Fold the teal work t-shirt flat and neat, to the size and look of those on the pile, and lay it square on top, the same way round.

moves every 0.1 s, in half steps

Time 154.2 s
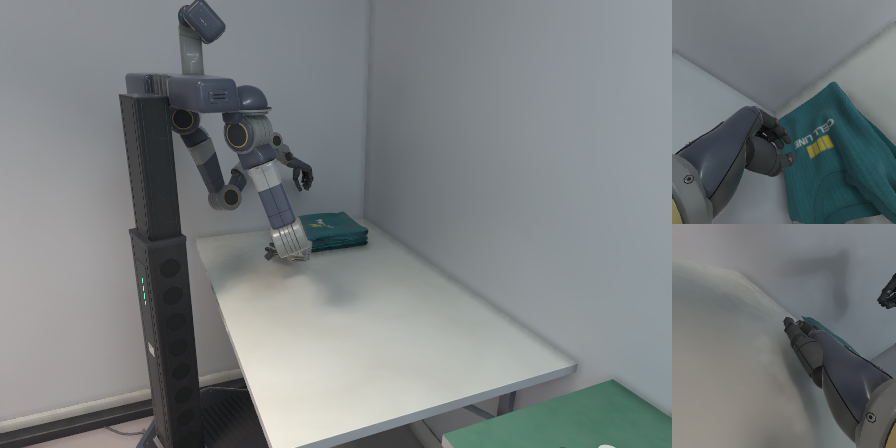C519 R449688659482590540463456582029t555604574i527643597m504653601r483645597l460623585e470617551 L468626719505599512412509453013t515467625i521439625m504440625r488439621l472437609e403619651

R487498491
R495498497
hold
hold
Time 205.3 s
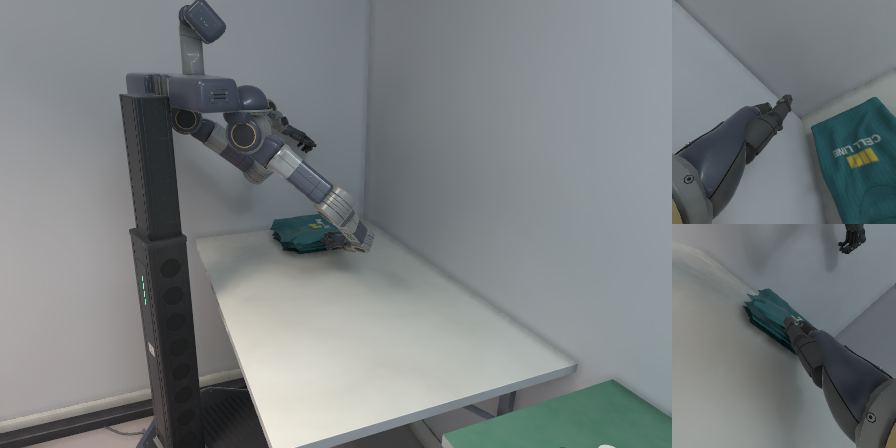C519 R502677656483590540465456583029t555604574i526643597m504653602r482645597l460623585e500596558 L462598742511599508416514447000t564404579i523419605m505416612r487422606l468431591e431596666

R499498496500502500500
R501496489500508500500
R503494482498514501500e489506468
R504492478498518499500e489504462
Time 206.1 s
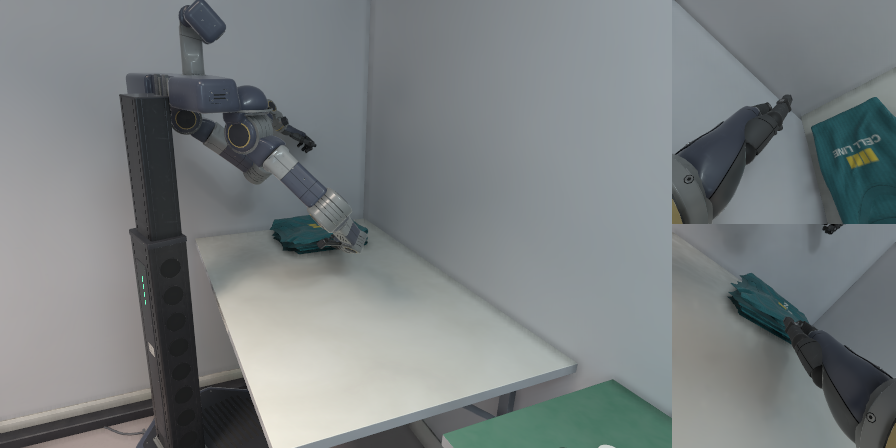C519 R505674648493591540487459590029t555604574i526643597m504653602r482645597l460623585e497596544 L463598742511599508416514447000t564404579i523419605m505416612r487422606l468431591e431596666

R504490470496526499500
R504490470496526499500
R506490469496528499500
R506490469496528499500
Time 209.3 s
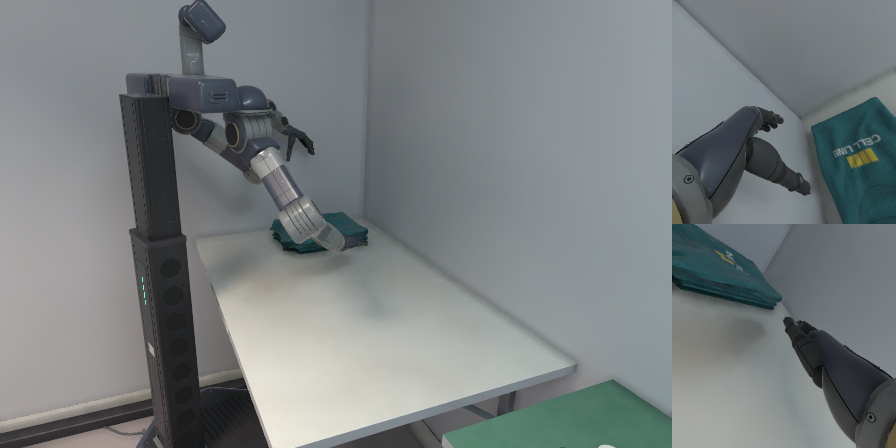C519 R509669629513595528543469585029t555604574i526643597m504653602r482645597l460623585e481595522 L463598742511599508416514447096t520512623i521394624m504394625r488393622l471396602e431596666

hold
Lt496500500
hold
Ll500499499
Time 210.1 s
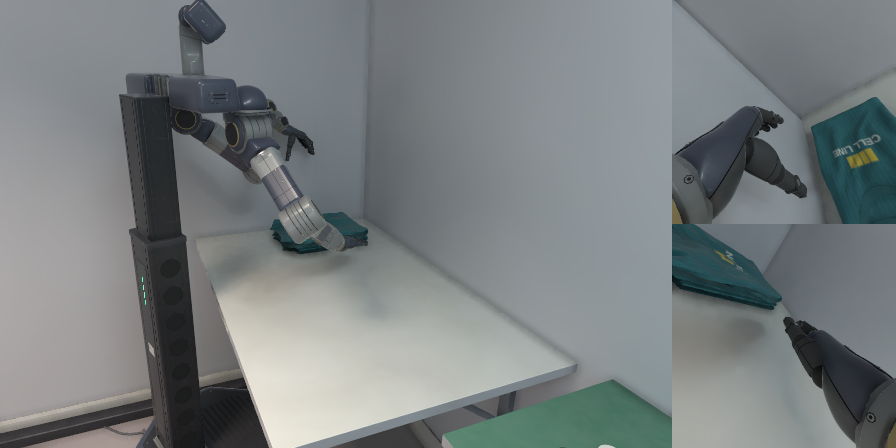C519 R509669629514595528543469585029t555604574i526643597m504653602r482645597l460623585e481595522 L463598742511599508416514447096t515512623i521394624m504393625r488393622l472399604e431596666

hold
hold
hold
hold
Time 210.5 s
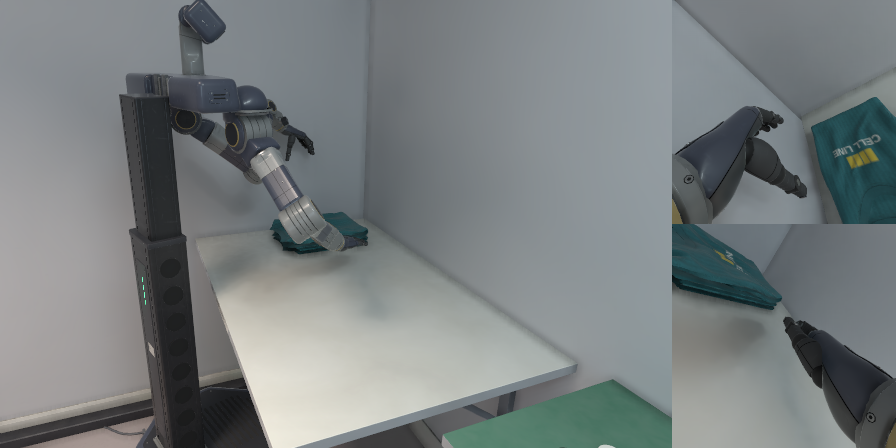C519 R509669629513595528543469585029t555604574i526643597m504653602r482645597l460623585e481595522 L463598742511599508416514447096t515512623i521394624m504393625r488393622l472399604e431596666

done
